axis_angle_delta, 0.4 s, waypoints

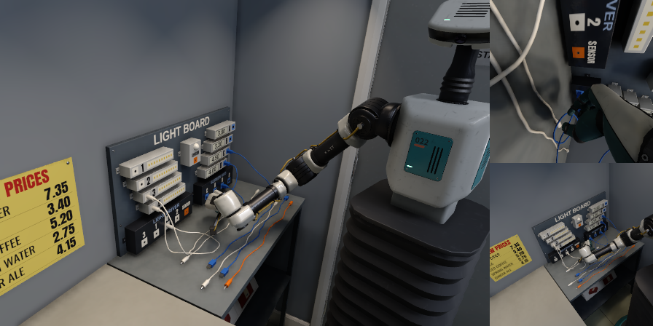R 160 -635 43, -74 -22 -64, 26 -97 3, 6, tips 15 32 125, 15 62 125, 6 44 75, -10 40 66, -21 39 59. Base. Camera 900 193 701, -66 -65 -38, -71 70 6

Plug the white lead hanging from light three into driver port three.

position: -1.0 -0.5 -3.2; rotation: -0.21 -0.71 0.67 0.7; gripper: 0.6; thumb: 0.0 0.0 0.0; index: 0.0 0.0 0.1; middle: 0.0 0.0 0.0; ring: 0.0 0.0 0.0; little: 0.0 0.0 0.0
